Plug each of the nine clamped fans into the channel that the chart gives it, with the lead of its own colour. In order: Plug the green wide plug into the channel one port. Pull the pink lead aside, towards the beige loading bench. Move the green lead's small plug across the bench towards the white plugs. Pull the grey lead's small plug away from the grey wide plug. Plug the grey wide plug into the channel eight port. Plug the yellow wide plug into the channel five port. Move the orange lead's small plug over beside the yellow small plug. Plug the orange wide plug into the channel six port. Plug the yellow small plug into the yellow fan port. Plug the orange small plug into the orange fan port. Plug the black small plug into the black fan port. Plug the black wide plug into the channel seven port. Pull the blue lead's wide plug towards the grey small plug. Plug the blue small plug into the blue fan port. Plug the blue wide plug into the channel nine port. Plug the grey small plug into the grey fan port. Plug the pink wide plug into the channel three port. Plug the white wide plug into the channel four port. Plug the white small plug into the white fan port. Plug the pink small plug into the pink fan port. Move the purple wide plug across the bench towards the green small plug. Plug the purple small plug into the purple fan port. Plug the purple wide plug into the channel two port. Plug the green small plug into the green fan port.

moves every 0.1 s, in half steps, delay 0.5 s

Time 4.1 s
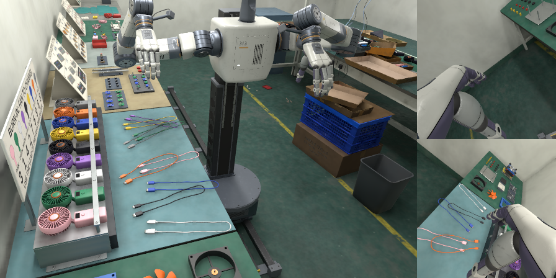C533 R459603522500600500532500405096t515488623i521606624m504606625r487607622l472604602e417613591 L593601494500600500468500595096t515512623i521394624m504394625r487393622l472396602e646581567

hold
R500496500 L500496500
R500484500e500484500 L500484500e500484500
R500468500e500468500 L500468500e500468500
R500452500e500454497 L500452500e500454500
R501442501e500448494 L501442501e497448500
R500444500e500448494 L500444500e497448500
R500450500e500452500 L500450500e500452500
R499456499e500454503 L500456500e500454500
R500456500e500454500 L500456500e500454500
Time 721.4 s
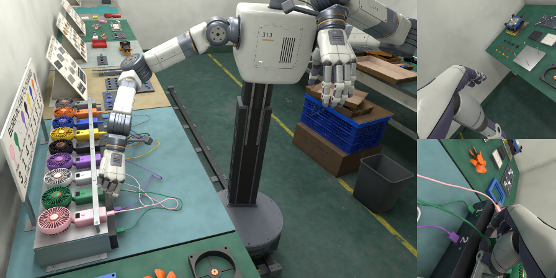C533 R434674434463592487534500406002t520533607i519556609m507545562r490543556l478542551e439612542 L573574421500600500496500600096t515512623i521394624m504394625r487393622l472396602e644554476

Rt499493501i499509499m500499505r500498504l500498504
Rt499500499i500506499m500499506l500499503
Rm500500506r500498507l501498505
Rt499503499m499500506r500500504l501500503
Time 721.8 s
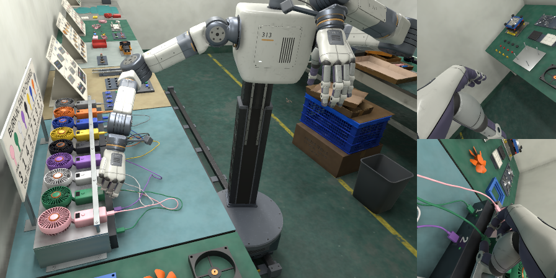C533 R434674434463592487534500406004t519532607i518557609m507545562r490543556l478542551e439612542 L573574421500600500496500600096t515512623i521394624m504394625r487393622l472396602e644554476

Rm499499505r500500502l500500503
Rt499501500m500499504r500500502l500500502
Rr500500502
Rr500500502l501500501
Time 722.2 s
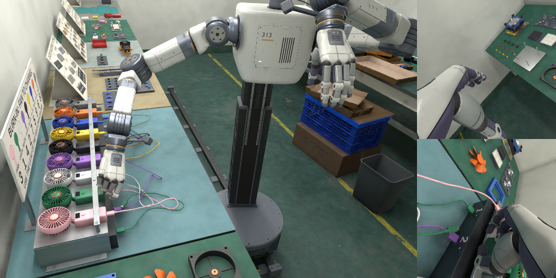C533 R434674434463592487534500406012t519527607i518565608m507544567r490541559l478540554e439612542 L573574421500600500496500600096t515512623i521394624m504394625r487393622l472396602e644554476

Ri499499500m500500501r500500502l501500501
hold
Rl500499501
hold
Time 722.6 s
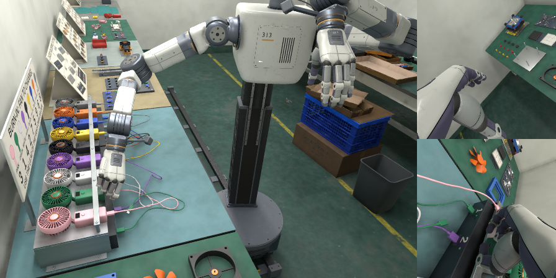C533 R434674434463592487534500406009t518529606i518565608m506543573r490541563l478540558e439612542 L573574421500600500496500600096t515512623i521394624m504394625r487393622l472396602e644554476

hold
R521496511t500501500i500498500
R543490521t501507497i501493497m500500498r500500499l501500499
R565488537501500494500t500503499i500497499m499500500r500499500l501500500
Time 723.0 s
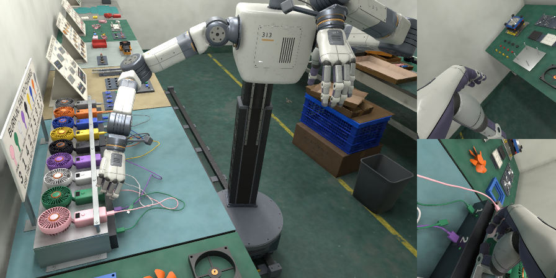C533 R434674434463592487534500406009t517530606i518564608m506543574r490541566l479540559e439612542 L573574421500600500496500600096t515512623i521394624m504394625r487393622l472396602e644554476

R570490546502502490500t501508497i501493497m500500498r500500498l500501498
R572500555503502488500t500499501i500499501m500500501r500500501l500501500
R571508557505504489500t501504499i501495499m500500498r500500498l500500498
R569520556504506491500t499496502i499504502m500500502r500500501l500500501
